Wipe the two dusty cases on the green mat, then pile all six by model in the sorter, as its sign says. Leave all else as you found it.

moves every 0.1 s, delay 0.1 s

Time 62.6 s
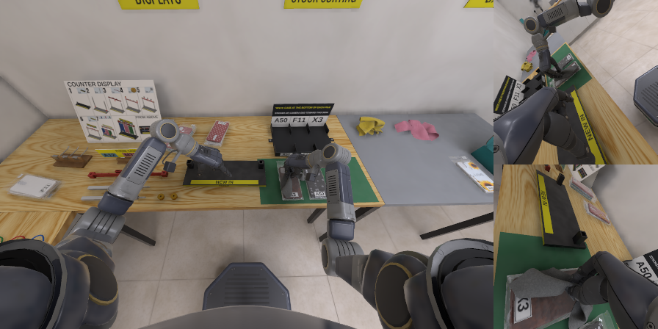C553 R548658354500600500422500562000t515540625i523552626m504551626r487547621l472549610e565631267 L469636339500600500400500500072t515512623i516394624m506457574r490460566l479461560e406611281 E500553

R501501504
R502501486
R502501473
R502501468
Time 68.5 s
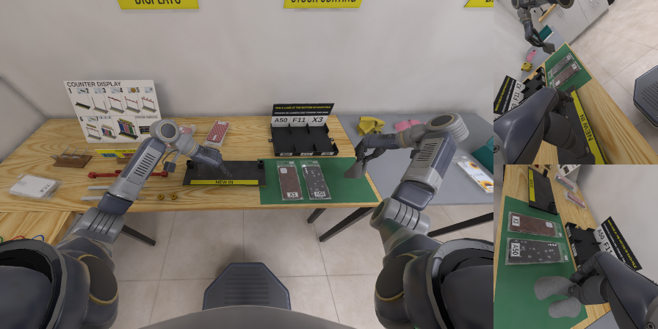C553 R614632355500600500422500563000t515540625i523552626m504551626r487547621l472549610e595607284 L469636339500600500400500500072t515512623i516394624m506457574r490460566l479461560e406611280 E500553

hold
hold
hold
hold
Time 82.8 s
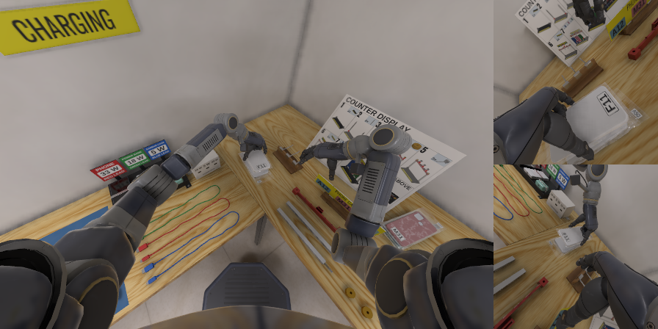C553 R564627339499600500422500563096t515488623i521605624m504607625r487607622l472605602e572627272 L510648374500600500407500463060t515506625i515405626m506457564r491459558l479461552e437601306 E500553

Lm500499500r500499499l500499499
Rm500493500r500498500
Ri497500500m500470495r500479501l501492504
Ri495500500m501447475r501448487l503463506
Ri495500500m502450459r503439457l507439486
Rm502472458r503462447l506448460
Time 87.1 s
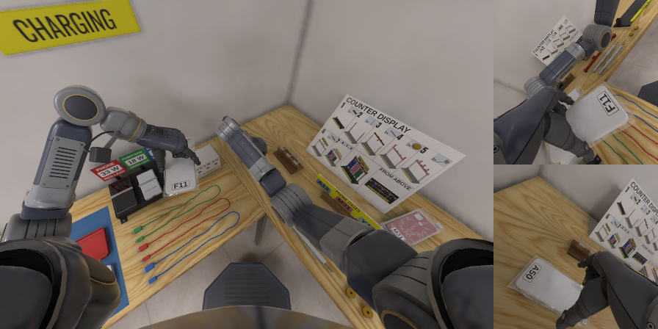C553 R510647372500600500590500544071t515488623i515604624m506544574r490540566l478539560e530609296 L452599323500600500404500473061t515505625i515404626m506455563r490458556l478459551e389596273 E500553

R502522506
R502528506
R502527504
R502521501
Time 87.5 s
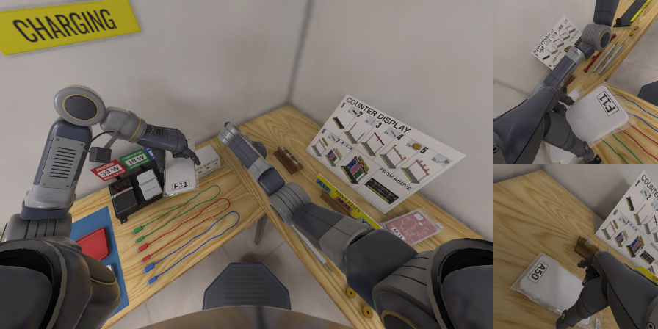C553 R510658374500600499590500544071t515488623i515604624m506544574r490540566l478539560e530608297 L452599323500600500404500473061t515505625i515404626m506455563r490458556l478459551e389596273 E500553

R501514499
R501510499
hold
hold
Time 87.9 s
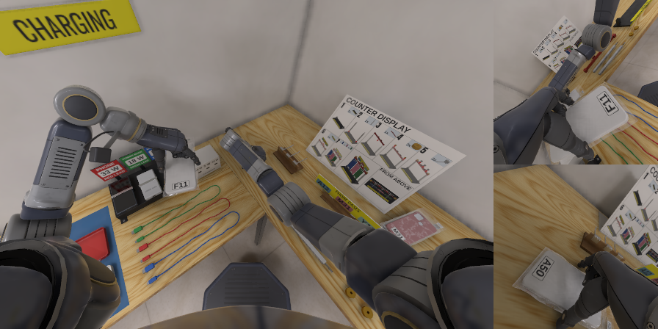C553 R510663375500600500590500544072t515487623i515604624m506544574r490540566l478539560e529608297 L452599323500600500404500473061t515505625i515404626m506455563r490458556l478459551e389596273 E500553

Rt500504501i500496501
Rt500505501i500495501 Lt501493502i500508501r500499499l500499500
Ri500495501
R501501498t500508501i500497500
Rt500508501
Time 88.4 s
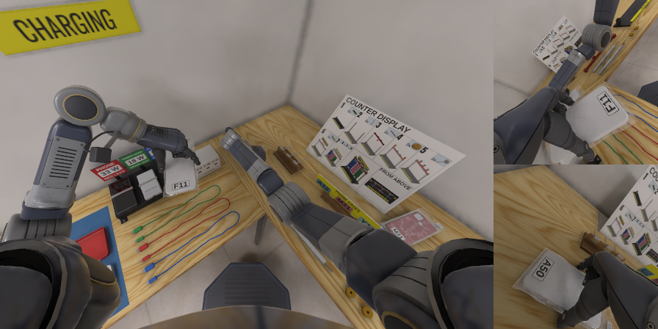C553 R510663375500600500590499544065t515491624i515598626m506544574r490540566l478539560e529608297 L452599323500600500404500473061t515506625i515405626m506455563r490457556l478458551e389596273 E500553

Rt500507500
Rt501504501i501502500
Rt501508502i501497501m500500498r500500498l501501498
R502502498t501510502i501494501m500500497r500500497
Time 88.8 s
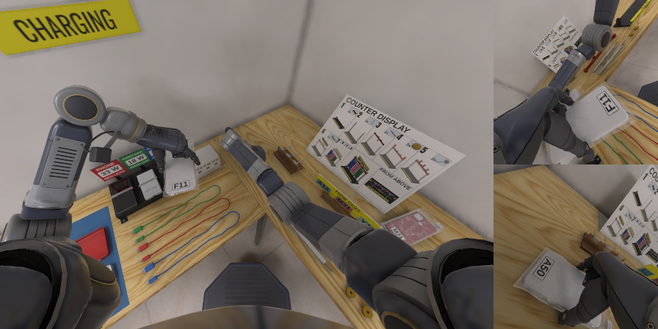C553 R510663375500600500590499544061t515495624i515597626m506544574r490540566l478539560e529608297 L452599323500600500404500473061t515506625i515405626m506455563r490457556l478458551e389596274 E500553

Rm500500497r500500497l501501497
Rm500500497r500500497
R502499498t500509501i500492502m500500497r500500497l501500498
R502495498m500500497r500500497l500500498
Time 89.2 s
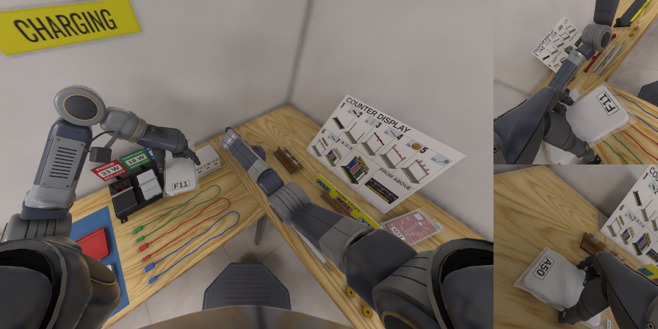C553 R510663375500600500590500544059t515496624i515598626m506544571r490540563l479540557e529608297 L452599323500600500404500473061t515506625i515405626m506455563r490457556l478458551e389596274 E500553

R501489499
R501482499m500500497r500501497l500500498
R501475499
R501472499m500500497r500501497l500501498 Lt499492502
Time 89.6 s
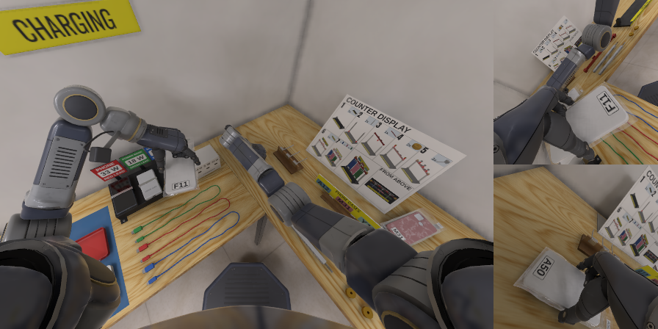C553 R510659375500600500590500544059t515497624i515597626m506544567r490540560l479540554e529608296 L452599323500600500404500473061t515506625i515405626m506455563r490457556l478458551e389596273 E500553

R501476499
R501483499m500501498r500501498l500501498
R501491499
R501496499
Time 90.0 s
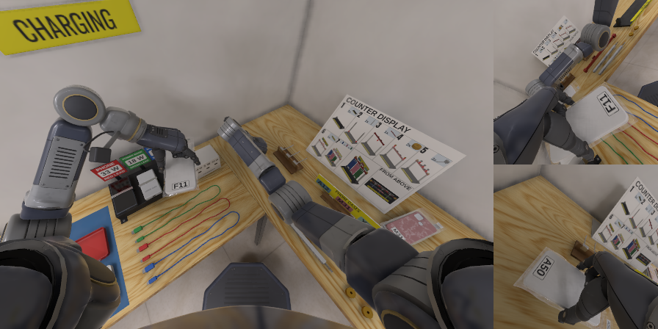C553 R510649375500600500590500544059t515497624i515597626m506544564r490541557l478541552e530607298 L452599323500600500404500473061t515506625i515405626m506455563r490457556l478458551e389596273 E500553

Rm500500499r499501499
hold
R501498499
R501490499
R502480497500499500500
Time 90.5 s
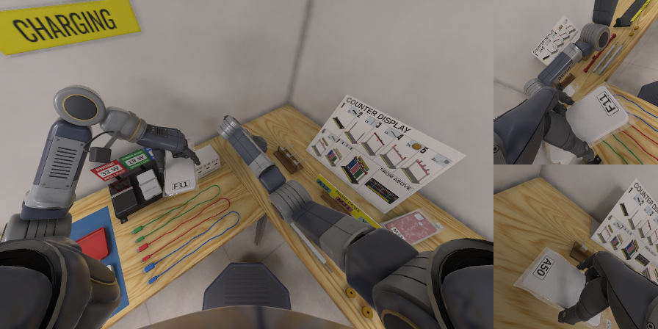C553 R510648375500600500590500544059t515497624i515597626m506545563r489543556l478541551e530607298 L452599323500600500404500473061t515506625i515405626m506455563r490457556l478458551e389596273 E500553

R508470490500492500500
R516465482500484500500
R522472474500477500500 L502499499
R525483470500471500500
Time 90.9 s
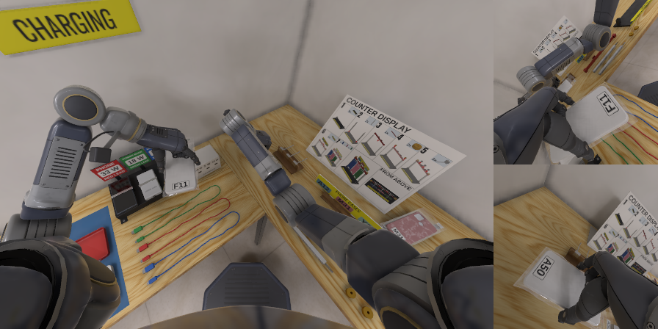C553 R514637371500600500584500554059t515497624i515597626m506545563r489543556l478541551e535611296 L453599323500600500404500473061t515506625i515405626m506455563r490457556l478458551e389596273 E500553

R526491469500467500500e537531470
R525495469500465500500e535527466
R524497469500464500500e529523463
R523497471500463500500
